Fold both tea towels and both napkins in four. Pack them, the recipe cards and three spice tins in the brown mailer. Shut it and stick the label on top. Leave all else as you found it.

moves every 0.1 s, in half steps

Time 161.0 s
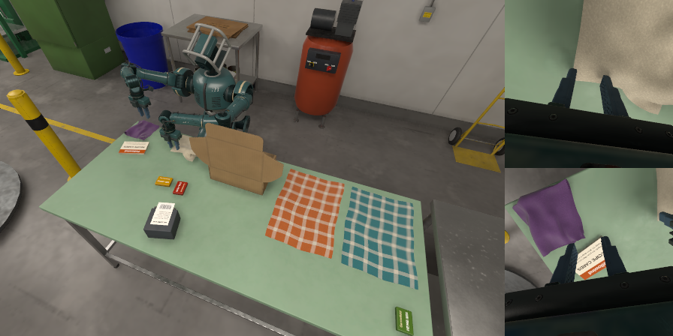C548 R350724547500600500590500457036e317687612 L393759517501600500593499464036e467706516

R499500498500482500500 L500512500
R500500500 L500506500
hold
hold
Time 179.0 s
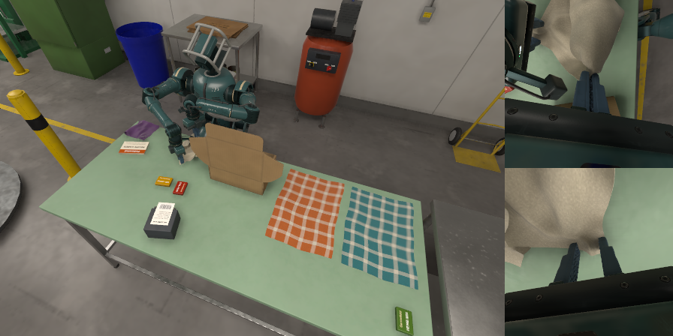C548 R405763496500600500555500416029e363697557 L430731512500600500571500570002e503691513

R500508500501500502493
hold
hold
hold
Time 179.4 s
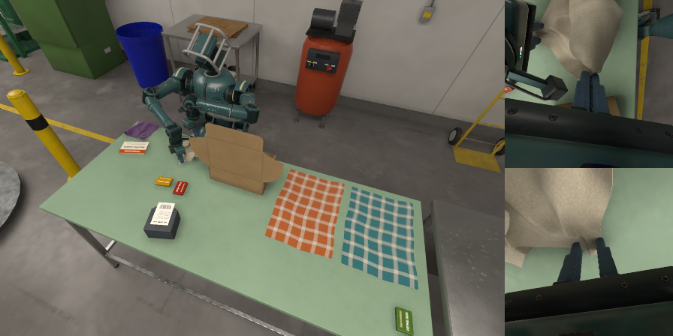C548 R405763496499600500555501416022e363697557 L430731512500600500571500570002e503691513

R498508501502500499495
hold
hold
hold
R500508500500500500493
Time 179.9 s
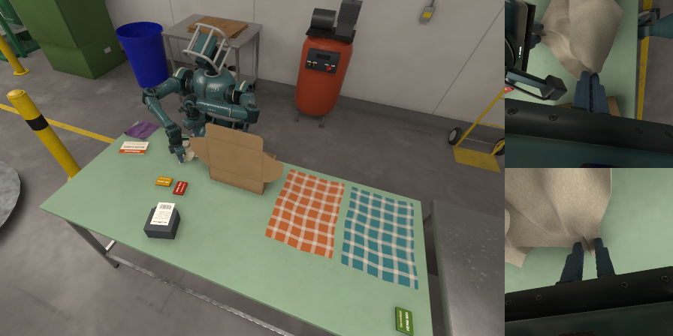C548 R405763496500600501555501416018e363697557 L430731512500600500571500570002e503691513

hold
R499510503
R499508503
R498508501501500502495
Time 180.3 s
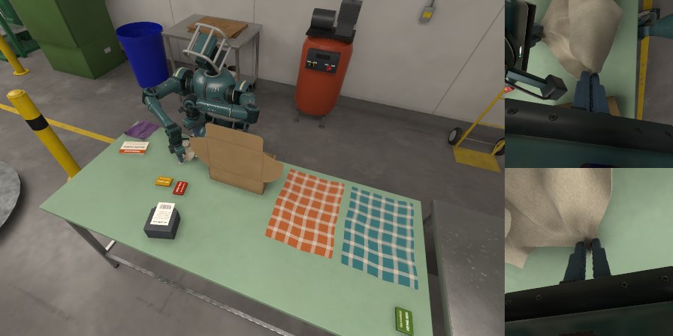C548 R405763496500600500555500416011e363697557 L430731512500600500571500570002e503691513

hold
R500508500502500499497
R500508500502500499500
hold
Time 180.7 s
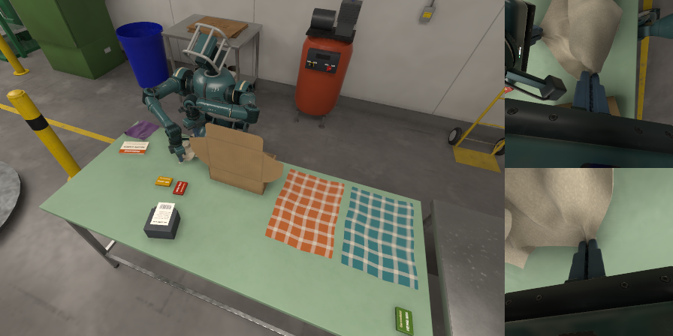C548 R405763496500600501555501416002e363697557 L430731512500600500571500570002e503691513

hold
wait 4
R494494506500504500500 L502496499498494501500
R487476511500510500500 L502492499498486501500
R480454516500516500500 L502486499500478500500
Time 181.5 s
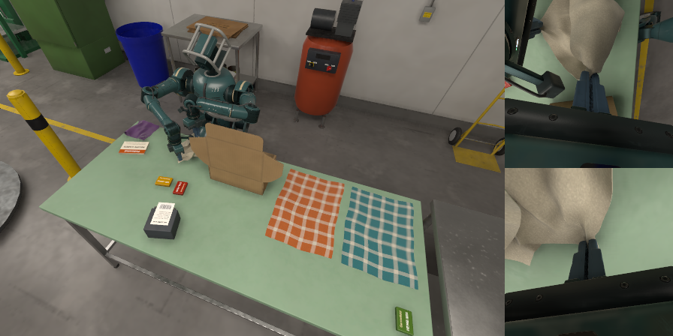C548 R404760497500600500551501414002e361696558 L431730512500600499567500574002e504691513

R478440521500518500500 L503480501500474500500
R474436524500520500500 L503478501500472500500
R475438526500520500500 L503478501500472500500
R478440527500520500500 L502478499500470500500
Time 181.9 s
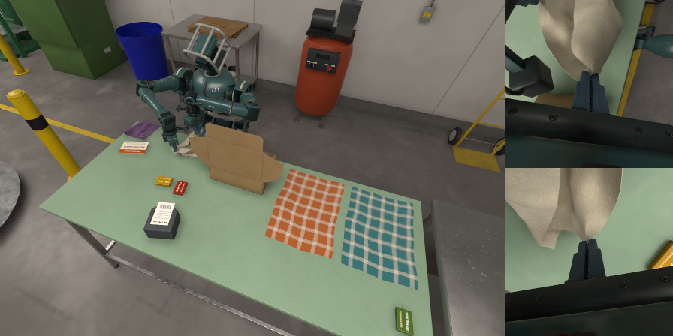C548 R399747502500600500538500407002e356688563 L431725512500600500551500586002e504689514

R478442527500520500500 L502476499500468500500
R478444529500520500500 L503474501500466500500e501476508
R476446529500520500500 L503474503500466500500e505466513
R478448533500520500500 L504472501500464500500e506460517
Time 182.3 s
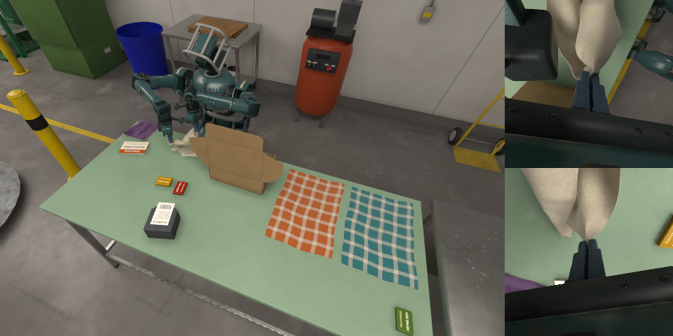C548 R394735508500600499524499403002e350681569 L432720513500600500528500596002e504684516

R478450535502522499500 L504472501500462500500e505466515
R479450537502522499500 L504470501500462500500e502474512
R479452537500520500500 L503470503500464500500e501478510
R482452538500520500500 L503468503500464500500
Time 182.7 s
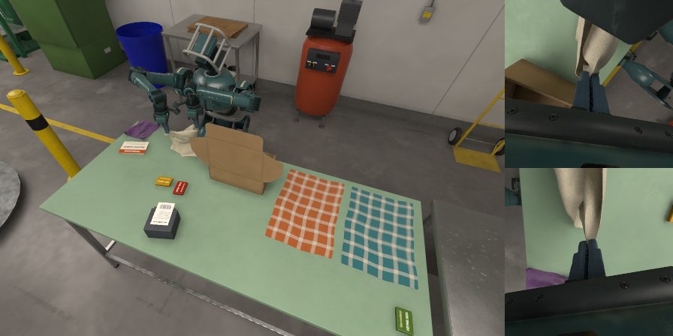C548 R389725515500600499509499400002e345676576 L432713513500600500502500600002e505678519

R484452538502520499500 L505468502498464501500
R485454535502520499500 L505468502500464500500
R488456532501520502500 L505468502500462500500
R491456529501520502500 L501468504500462500500
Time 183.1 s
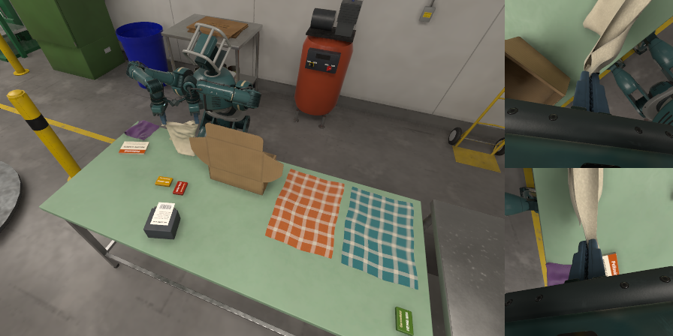C548 R386715522499600500495500400002e342671582 L433706514500600500475500597002e505674521

R493456528500518500500 L501470504500462500500
R494458525500514500500 L503472503500464500500e501468521
R496458525500512500500 L502472506500464500500e504458528
R498458524502512499500 L502470506498464501500e500464525
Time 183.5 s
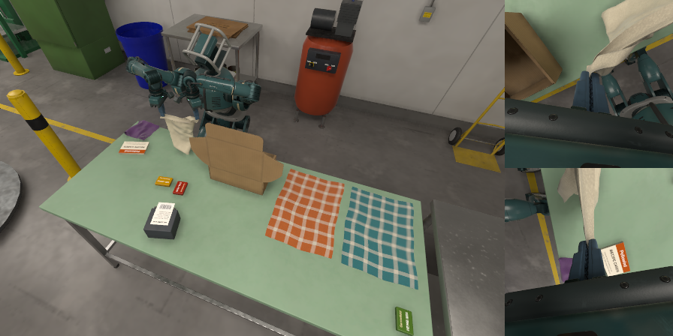C548 R385706527499600499484499401002e342667587 L434700515500600500451500587002e505667525

R497458522502512499500 L502470506498462501500e498476518
R498460520500510500500 L504470505500462500500e499480515
R499460522500510500500 L504470505500464500500
R499462522500512500500e509472525 L503472508500464500500
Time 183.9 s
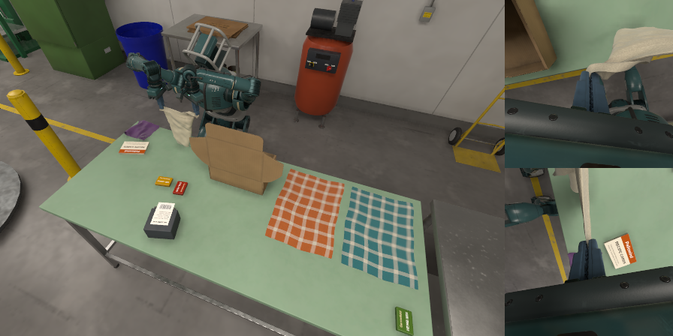C548 R385697532500600500476500403002e342663590 L434694516500600499429501571002e504663528

R500462519500512500500e516466528 L503472508500464500500
R502462518500512500500e521462531 L503472508500462500500
R502464518500510500500e521466529 L503470508500464500500
R503466516500510500500e516474522 L503474508500466500500
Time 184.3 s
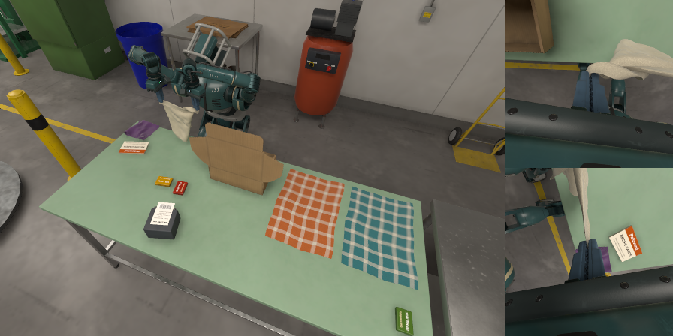C548 R385690536500600500469500405002e346656597 L435688517500600500413500550002e504659531

R503470514500508500500 L503476508500470500500
R503478509500508500500 L502482506500476500500
R502486506 L501488504498482501500
R501492504 L501494502
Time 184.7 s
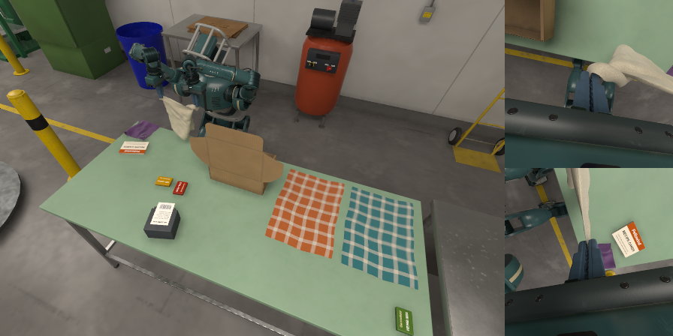C548 R386685538500600500465500407002e347654599 L435685519500600499406500535002e503657534

L500498500500498500500
R500500500
hold
hold
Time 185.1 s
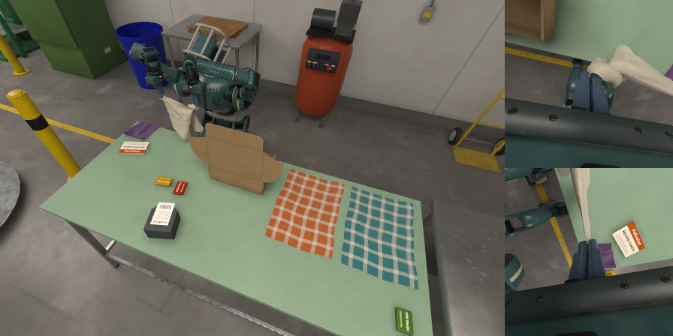C548 R386685538500600500465500406002e347654599 L435684518500600500406500535002e503656534

hold
hold
hold
hold
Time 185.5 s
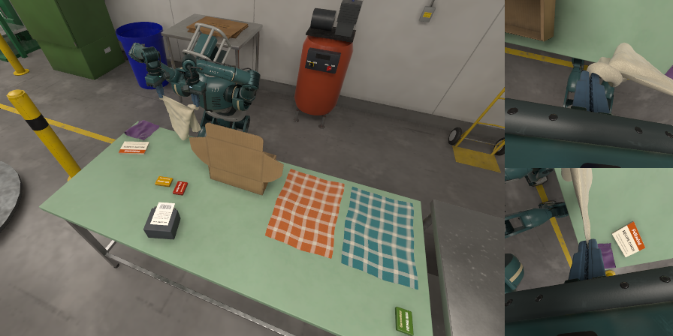C548 R386685538500600500465500406002e347654599 L435684518500600500407500536002e503656534

hold
hold
hold
hold
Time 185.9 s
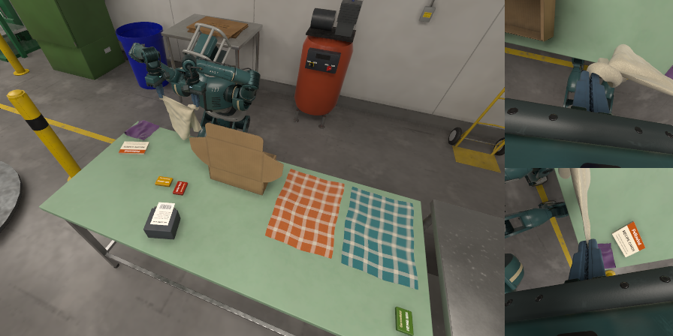C548 R386685538500600500465500406002e347654599 L435684518500600500407500536002e503656534

hold
hold
hold
L500500500500514500500
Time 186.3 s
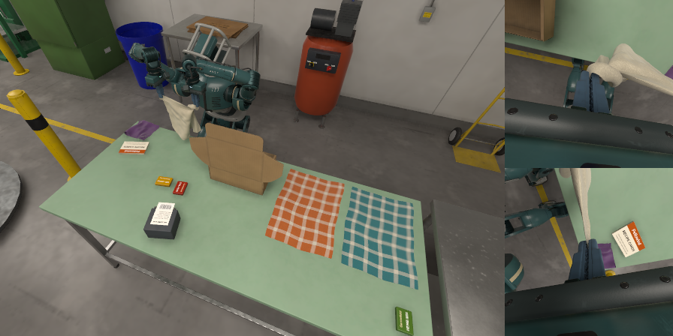C548 R386685538500600500465500406002e347654599 L435684518500600500407500536002e503656534

L500500500500530500500
L500500500500536500500
L500500500500536500500
L500500500502538499500e499504496
